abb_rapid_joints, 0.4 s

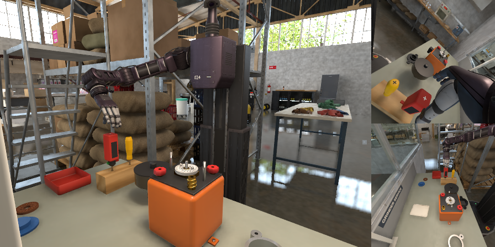R joints 58 55 -64 89 105 -71 -65, 475 -197 266, 0 0 -100, 2 100 0, 81, tips 12 -10 103, 18 89 104, 4 90 105, -10 87 103, -25 85 87. Torso joints 782. Base. Camera 909 504 409, -78 -60 -18, -61 79 0
MoveAbsJ [58.5,54.9,-64.4,88.9,105.3,-70.6,-64.9], vmax, fine, tool0;
g_MoveTo 80.6;
Set_thumb [12.2,-10.4,103.2];
Set_index [17.6,88.9,104.3];
Set_middle [3.7,89.8,105.3];
Set_ring [-10.4,86.9,103.3];
Set_little [-25.0,85.1,87.3];
Set_torso [782.0];
Set_base [0.0,0.0,0.0];

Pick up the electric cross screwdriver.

MoveAbsJ [57.6,54.8,-64.5,88.5,105.1,-70.0,-65.8], vmax, fine, tool0;
g_MoveTo 69.7;
Set_thumb [12.3,-0.6,104.1];
Set_index [17.5,79.2,105.4];
Set_middle [3.7,81.5,105.4];
Set_ring [-10.3,78.5,102.2];
Set_little [-23.4,79.1,89.7];
Set_base [0.0,0.2,0.0];
